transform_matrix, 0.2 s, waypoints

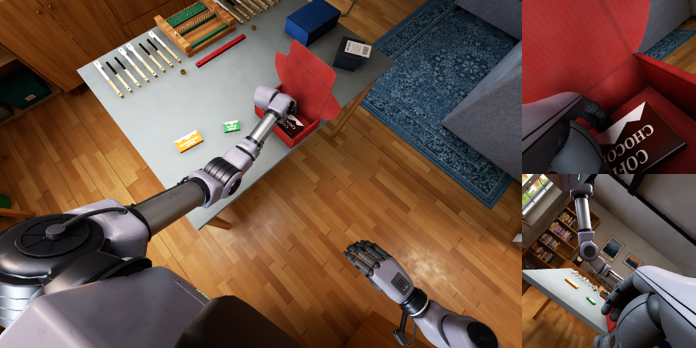R 302 -215 922, 16 62 -77, 19 74 64, 26, tips 15 26 125, 22 67 125, 5 67 125, -13 68 121, -33 69 109. L 685 211 786, 0 -1 -100, -96 28 0, 83, tips 15 3 124, 25 -96 125, 5 -96 125, -11 -40 66, -27 -38 59. Base. Camera 204 28 1523, 26 17 -95, 55 -84 0
right matrix: -0.969 0.191 0.159 0.302 0.248 0.744 0.620 -0.215 0.000 0.640 -0.768 0.922; gripper: 0.026; thumb: 0.015 0.026 0.125; index: 0.022 0.067 0.125; middle: 0.005 0.067 0.125; ring: -0.013 0.068 0.121; little: -0.033 0.069 0.109
left matrix: -0.285 -0.959 -0.002 0.685 -0.959 0.285 -0.009 0.211 0.009 -0.001 -1.000 0.786; gripper: 0.083; thumb: 0.015 0.003 0.124; index: 0.025 -0.096 0.125; middle: 0.005 -0.096 0.125; ring: -0.011 -0.040 0.066; little: -0.027 -0.038 0.059
base: 0.000 0.000 0.000

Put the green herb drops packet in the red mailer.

right index: 0.022 0.068 0.125; middle: 0.005 0.068 0.125; little: -0.032 0.069 0.110
left matrix: -0.285 -0.959 -0.002 0.686 -0.959 0.285 -0.009 0.210 0.009 -0.001 -1.000 0.797; gripper: 0.084
